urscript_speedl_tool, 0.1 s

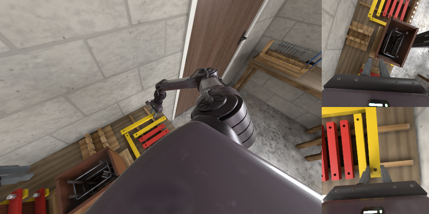R -60 741 477, -28 94 -18, -56 -1 83, 30. L -434 402 36, 16 97 20, 77 0 -63, 21. Base. Camera 811, 0 80 60, 100 0 0

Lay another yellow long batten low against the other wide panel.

speedl(in_tool([0.257, -0.064, 0.006, 0.00, 0.07, 0.07]), a=5) # right
rq_move(254) # right
speedl(in_tool([-0.003, -0.003, 0.001, 0.00, 0.00, 0.00]), a=5) # left
rq_move(207) # left
set_base([0.000, 0.000, 0.00])
